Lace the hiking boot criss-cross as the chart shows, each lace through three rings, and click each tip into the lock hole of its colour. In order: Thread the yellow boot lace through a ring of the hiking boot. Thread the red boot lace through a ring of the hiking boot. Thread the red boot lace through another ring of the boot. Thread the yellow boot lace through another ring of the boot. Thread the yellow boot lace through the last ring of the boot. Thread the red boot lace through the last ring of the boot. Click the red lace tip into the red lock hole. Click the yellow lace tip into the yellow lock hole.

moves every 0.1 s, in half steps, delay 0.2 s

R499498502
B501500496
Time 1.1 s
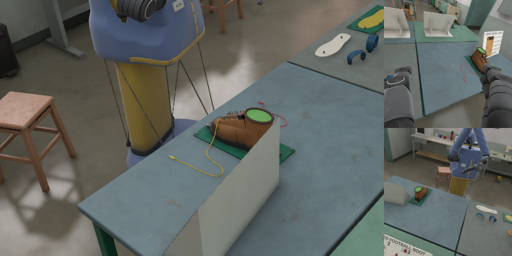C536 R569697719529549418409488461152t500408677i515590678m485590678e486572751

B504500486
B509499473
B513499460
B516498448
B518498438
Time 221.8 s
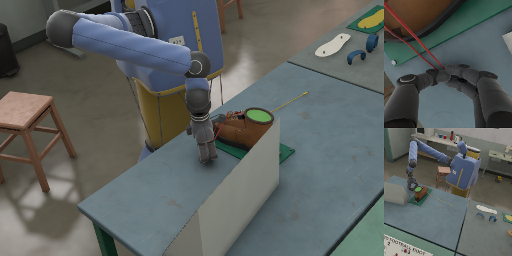C536 R485778583501599514528514405000t500494658i515503660m485504660e387664613

R495496497
hold
hold
hold
R501498504
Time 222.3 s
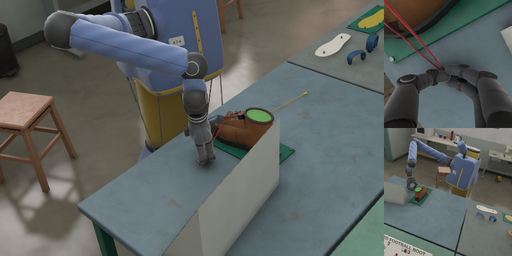C536 R484778582501599514528513405000t500494658i515503660m485504660e386664613

R503498505
R506498507
hold
R503496505
R503496505498500500500
R503498505
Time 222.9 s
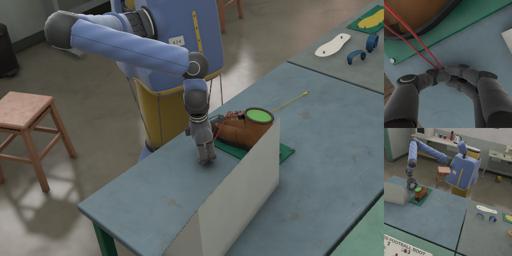C536 R484778582501599514528513405000t500494658i515503660m485504660e386664613

hold
hold
hold
R503496505
R508498508
R511498510502500501500
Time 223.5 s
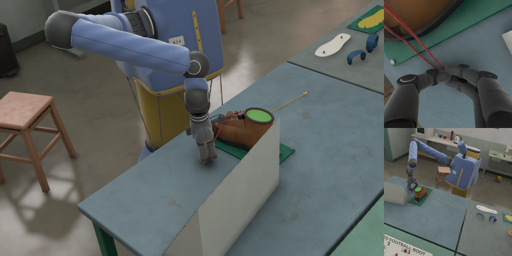C536 R485778583501599514528513405000t500494658i515503660m485504660e387664613

R509498510
hold
R501498504
hold
hold
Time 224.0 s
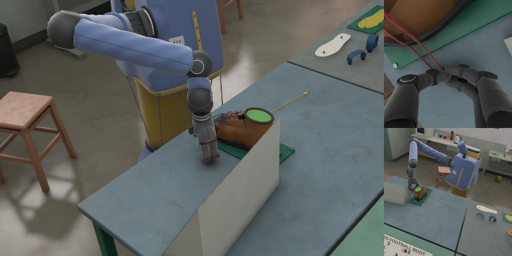C536 R487779585500599515528514405000t500494658i515503660m485504660e388664613

Rt500505497i500497497m500496497
Rt500499499i500502499m500501499
Rt500493500i500508500m500508500
Rt500491501i500510501m500509501
Rt500492501i500510501m500508501
Rt500496501i500505501
Ri500502500
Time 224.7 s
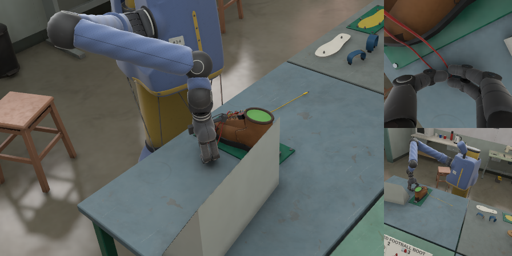C536 R487779585501599515528514405004t500486658i515512660m485512660e388664613

hold
hold
hold
R500490502
R500482502
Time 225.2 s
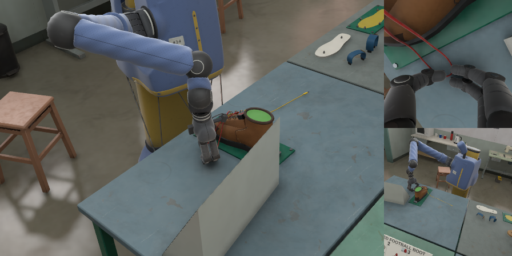C536 R487779585501599515528514405007t500485659i515514660m485514660e388664613

R501476504
R501474504e501486506
R500462502
R500454502
R501468504
